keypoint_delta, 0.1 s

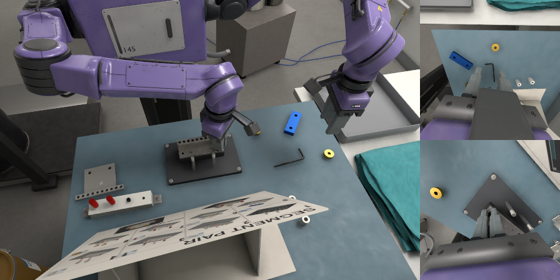R 14 576 400, 0 100 0, -47 0 -88, 9. L 280 496 403, 0 100 0, 2 0 -100, 38. Base. Camera 1537, -2 81 58, 100 2 0

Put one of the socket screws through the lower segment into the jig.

R500502500496500492504500507 L500500500
